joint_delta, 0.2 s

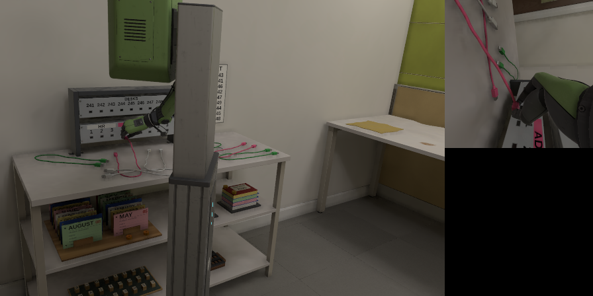R joints -27 52 51 40 -7, 307 -613 841, 59 -50 -64, 71 70 10, 3, tips 15 33 124, 16 57 126, 6 45 63, -10 43 56. Torso joints 825. Base. Camera -255 1064 1352, 6 -95 -30, -99 -8 7

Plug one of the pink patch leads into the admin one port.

R507496487510501497t506535483i507465481m500500501r500500500 B500500500
